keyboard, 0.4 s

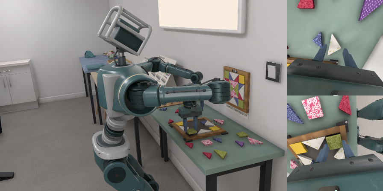R 199 583 1264, 0 100 0, -96 0 -27, 43. L 288 589 1546, -1 100 0, 98 0 19, 52. Base. Camera 628, -2 29 96, 100 8 0

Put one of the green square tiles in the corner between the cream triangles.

R> a1 f5 w2 x8 L> f2
